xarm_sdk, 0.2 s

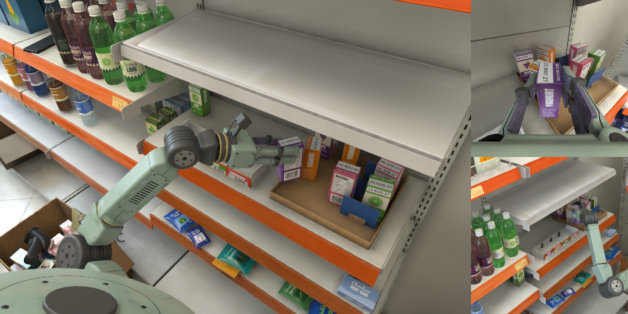R 690 -132 893, 47 -84 -28, -87 -49 0, 37. Base. Camera 70 -172 1417, 72 19 -67, 22 -97 -4
arm.set_servo_cartesian([689.9, -131.9, 892.8, 179.5, -74.0, -60.3])
arm.set_gripper_position(262)
base.move(0.0, 0.0, 0.0)

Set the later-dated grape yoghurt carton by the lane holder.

arm.set_servo_cartesian([705.5, -124.9, 892.8, 179.5, -74.0, -50.8])
arm.set_gripper_position(248)
base.move(-0.1, 0.0, 0.0)
